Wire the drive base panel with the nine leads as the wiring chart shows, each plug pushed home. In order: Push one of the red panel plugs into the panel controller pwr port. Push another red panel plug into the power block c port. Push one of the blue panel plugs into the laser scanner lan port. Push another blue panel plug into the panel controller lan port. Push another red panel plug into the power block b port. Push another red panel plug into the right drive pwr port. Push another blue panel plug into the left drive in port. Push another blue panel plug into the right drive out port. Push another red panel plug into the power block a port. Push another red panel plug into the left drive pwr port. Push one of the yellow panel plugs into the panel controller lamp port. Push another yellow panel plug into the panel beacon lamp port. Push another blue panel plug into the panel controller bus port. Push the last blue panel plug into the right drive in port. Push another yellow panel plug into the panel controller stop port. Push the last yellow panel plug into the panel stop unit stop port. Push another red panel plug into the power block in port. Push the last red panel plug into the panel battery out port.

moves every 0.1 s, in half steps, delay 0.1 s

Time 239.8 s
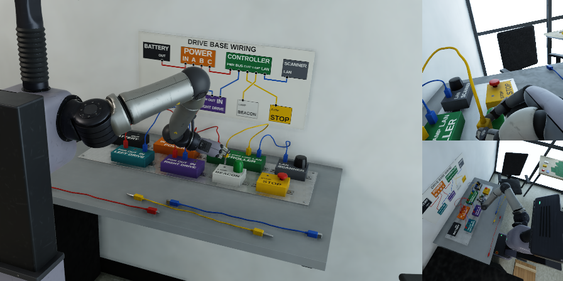C522 R520656609557550565575500434001t512531604i513552605m506538553r492536547e491581550

R497498499
R496502501
R496508501
R496514501
R496520501
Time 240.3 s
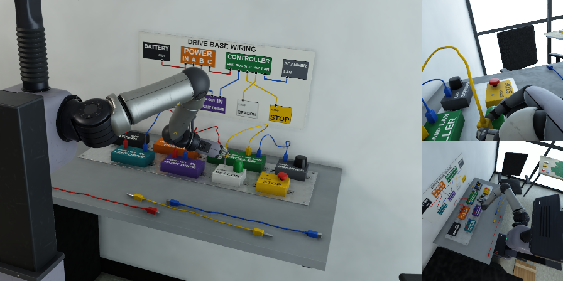C522 R520657609557550565575500434001t512531604i513552605m506538553r492536547e491581550

R496522501
R497524499
R497516499
hold
hold
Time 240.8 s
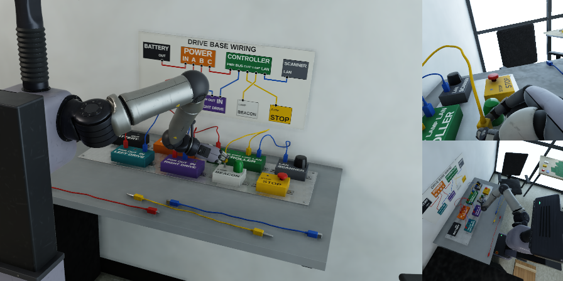C522 R519661609557550565575500434001t512531604i513552605m506538553r492536547e491584552

hold
R498500501
hold
Rt503526488i505473487
R498506501t504528486i506472485
R497512499i506471485
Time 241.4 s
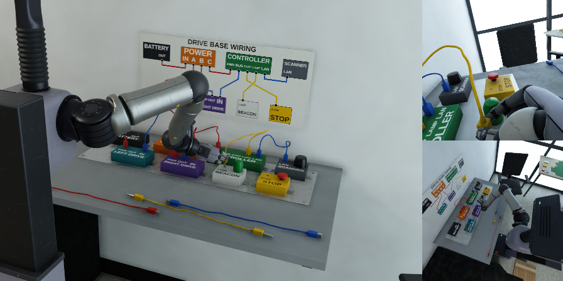C522 R519661609557550565575500434001t512531604i513552605m506538553r492536547e491584553

R497518499
R496524501
R497526503
R494524502
R492528503
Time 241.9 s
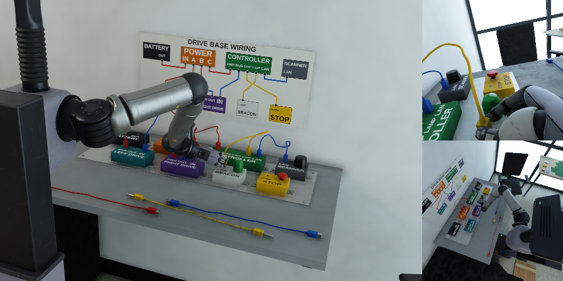C522 R519663609558549565575500434001t513531604i513552605m506538553r492536547e490586554

R492532503
R495536504t502529485i505472486
R495534504
R495526504
hold
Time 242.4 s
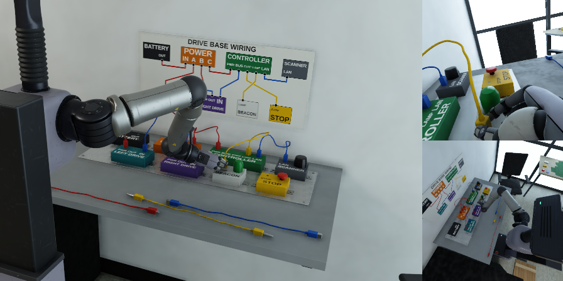C522 R519667609558549565575500434001t516532604i514553605m506538553r492536547e489589556

R498514501
R500506500
R500504500
hold
hold
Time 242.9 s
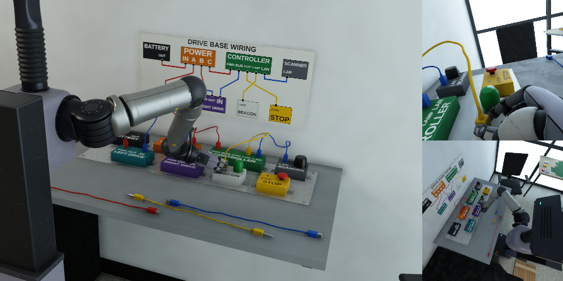C522 R519667609558549565575500434001t516532604i513553605m506538553r492536547e490588556

hold
R500496500
R502488499t501522490i504477490
R502486499t500508498i501492498
Rt501499500i500501500
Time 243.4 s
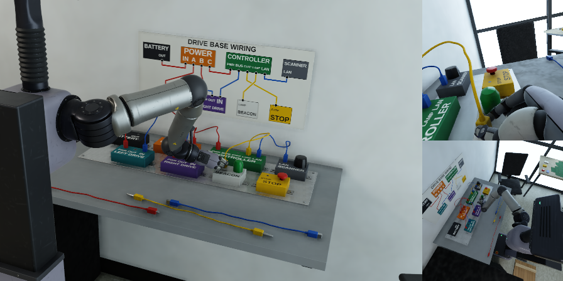C522 R519666609557550565575500434001t515531604i513553605m506538553r492536547e490588555

Rt501499500i500502500
Rt502498499i501503500
R497494499t502497499i501504500
Rt499493500i500504500m500498503r500499504
Ri500501500m500499506r500498505
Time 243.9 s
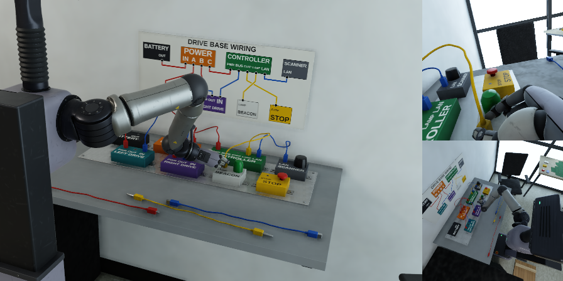C522 R519665609557550565575500434007t516527604i513557605m506538553r492536547e490587555

Rt497496501i499499500m500499506r500498506
Rm500500505r500499505
R497496499m500500504
Rm500500502r500500502
R497494499m500500502
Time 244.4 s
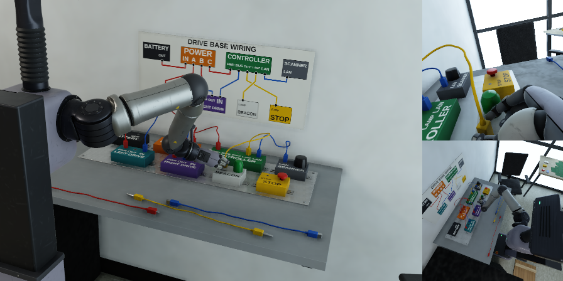C522 R519665609557550565575500434012t513522605i513557606m506536561r492534554e490586554

hold
hold
hold
Re504504494
R498500501e519524476
Re532544459
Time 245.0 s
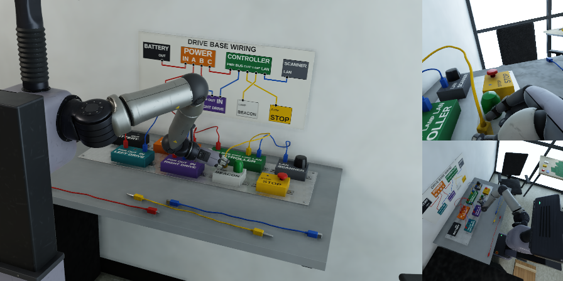C522 R519664609557550565575500434012t513522605i513557606m506536562r492534555e491587553

Re538558446
Re536564445
Re531566444
R499496498502500499500
hold
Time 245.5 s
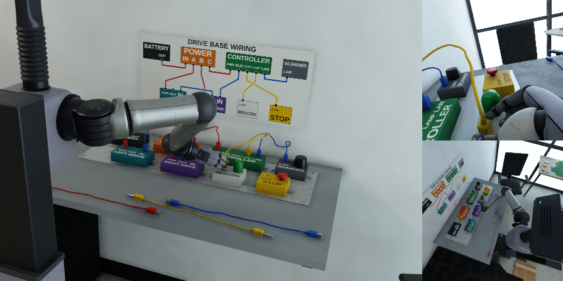C522 R519665609557550565575500434012t513522605i513557606m506536562r492534555e497599544

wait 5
R500498500
hold
hold
hold
R494494494
R487490488
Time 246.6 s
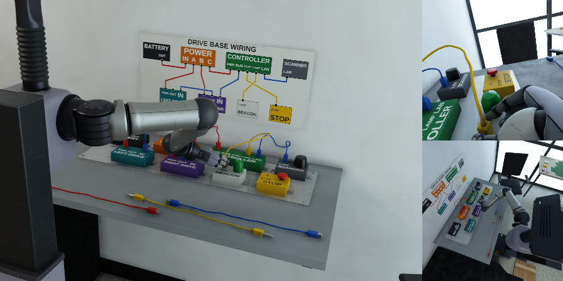C522 R519665609557550565575501434012t513522605i513557606m506536562r492534555e498600542

R480484475498498501500
R477480466496494501500t500497500i500502500
R479476454493484505500
R483474447490474508500
R492476441484462510500
